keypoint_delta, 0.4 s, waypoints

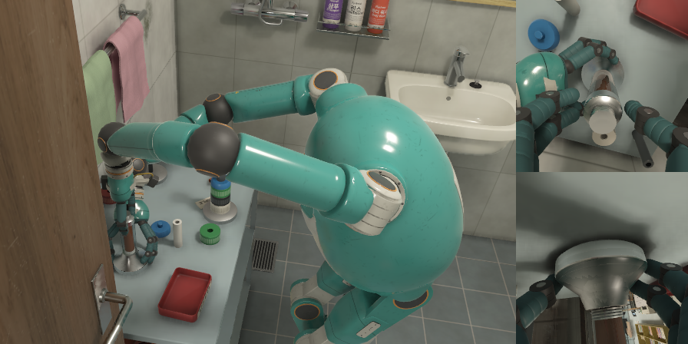R -261 985 915, 5 70 -71, 100 -8 -2, 73, tips 0 -48 145, 12 48 147, -12 36 146. L -261 858 917, 0 100 1, 11 1 -99, 46, tips 0 32 146, 12 -31 147, -12 -31 146. Base. Camera 1766, 4 60 80, 100 -6 0

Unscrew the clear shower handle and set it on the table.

R501502500513500501483503500t500536493i500470496m500470492 L500501500444499515558500483t500500500i500499500m500500500 B500500500
